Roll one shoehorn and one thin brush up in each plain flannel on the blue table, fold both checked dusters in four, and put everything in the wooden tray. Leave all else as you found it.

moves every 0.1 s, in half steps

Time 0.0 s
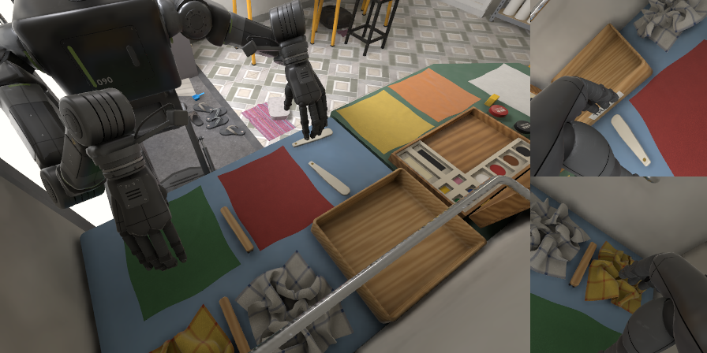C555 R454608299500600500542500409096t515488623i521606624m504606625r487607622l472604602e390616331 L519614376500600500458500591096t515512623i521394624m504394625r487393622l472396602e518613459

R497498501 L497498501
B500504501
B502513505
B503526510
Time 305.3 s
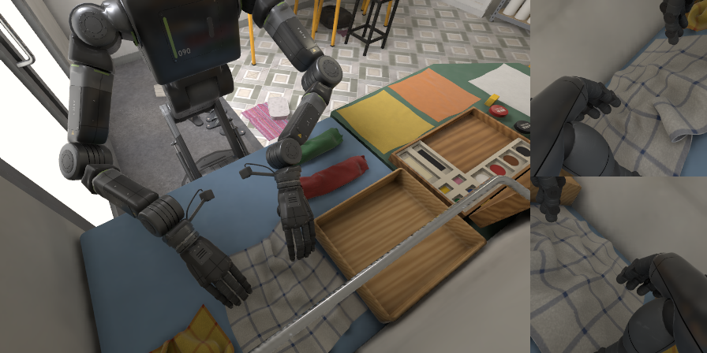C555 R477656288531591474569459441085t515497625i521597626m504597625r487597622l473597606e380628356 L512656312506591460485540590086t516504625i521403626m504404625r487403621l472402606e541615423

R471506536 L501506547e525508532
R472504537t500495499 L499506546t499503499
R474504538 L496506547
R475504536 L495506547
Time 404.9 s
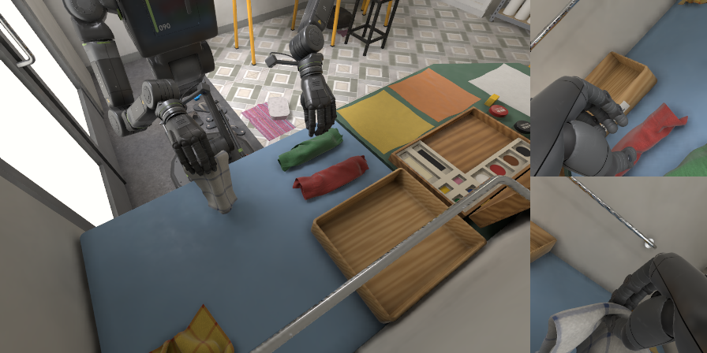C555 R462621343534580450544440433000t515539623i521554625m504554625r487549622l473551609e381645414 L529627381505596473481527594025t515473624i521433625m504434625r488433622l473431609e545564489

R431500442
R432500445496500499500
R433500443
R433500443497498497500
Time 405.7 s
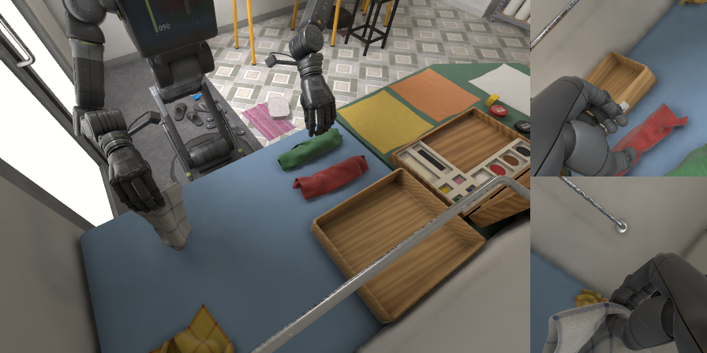C555 R437622320536577447544436437000t515539623i521554625m504554625r487549622l473551609e357639405 L529627381505596473481527594025t515473624i521433625m504434625r488433622l473431609e545564489

R469500474
R483496488
R493496496
hold
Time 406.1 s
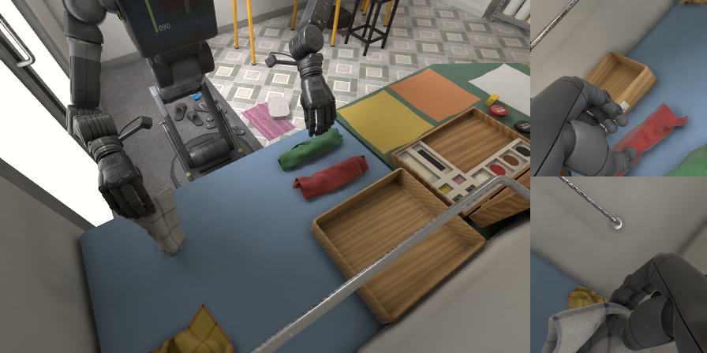C555 R434622317536577447543436437000t515539623i521554625m504554625r487549622l473551609e353637404 L529627381506596473481527594025t515473624i521433625m504434625r488433622l473431609e545564489

hold
hold
hold
hold
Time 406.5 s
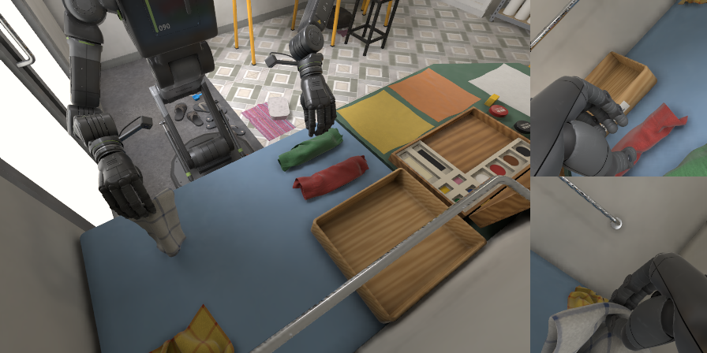C555 R434622317536577447543436437000t515539623i521554625m504554625r487549622l473551609e353637404 L529627381506596473481527594025t515473624i521433625m504434625r488433622l473431609e545564489

R501498504
hold
hold
hold
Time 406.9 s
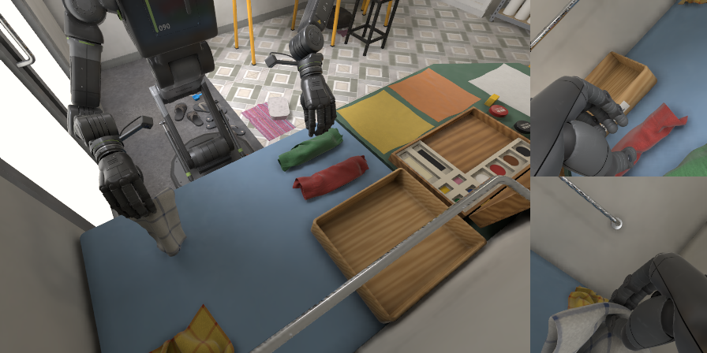C555 R434622317536577447543436437000t515539623i521554625m504554625r487549622l473551609e354637404 L529627381506596473481527594025t515473624i521433625m504434625r488433622l473431609e545564489

hold
R491498489498502499500
R483498475497506497500
R474498466497508497500
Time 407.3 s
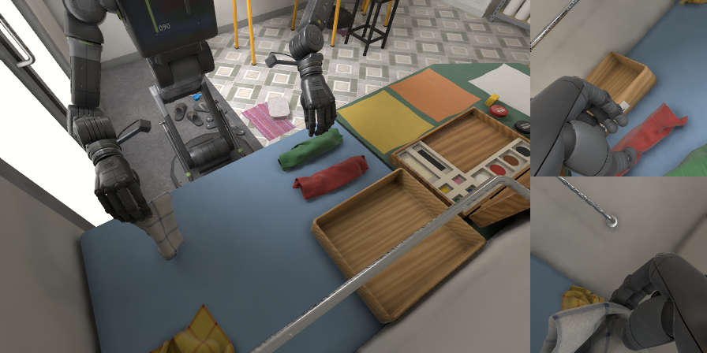C555 R432622314536576445541435436000t515539623i521554625m504554625r487549622l473551609e354637404 L529627381506596473481527594025t515473624i521433625m504434625r488433622l473431609e545564489

R468500464494510498500
R466500463494512498500
R467500467495510496500
R469500473495508496500
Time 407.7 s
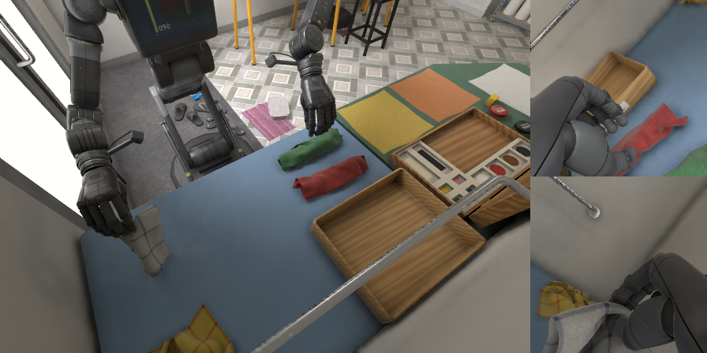C555 R425623306533573440535432436000t515539623i521554625m504554625r487549622l473551609e354637404 L529627381506596473481527594025t515473624i521433625m504434625r488433622l473431609e545564489

R470502477494508498500
R474504483496508499500
R479504487496506499500
R484504490496504499500
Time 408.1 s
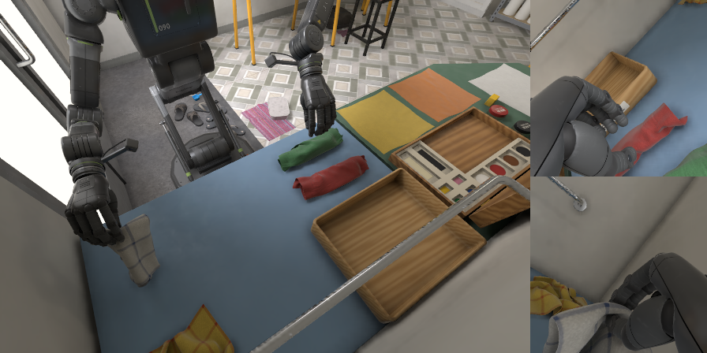C555 R420624302531571437532430436000t515539623i521554625m504554625r487549622l473551609e353637405 L529627381506596473481527594025t515473624i521433625m504434625r488433622l473431609e545564489

R489504496496504499500
R493506502496502499500
R493510508496500499500
R490518516496500499500
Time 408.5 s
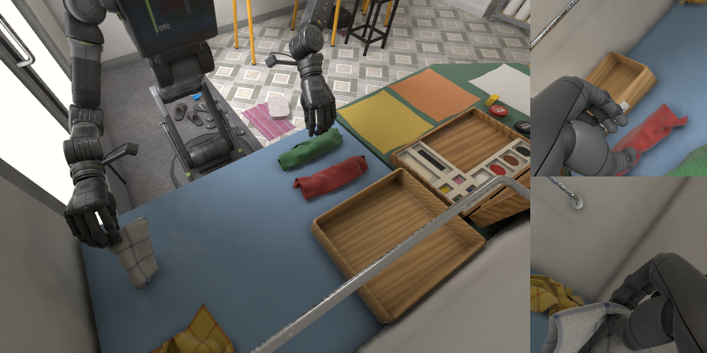C555 R418626302531569435530428438000t515539623i521554625m504554625r487549622l473551609e353639407 L529627381506596473481527594025t515473624i521433625m504434625r488433622l473431609e545564489

R488524523496500499500
R485526526
R481526530499500497500
R483526530497500497500
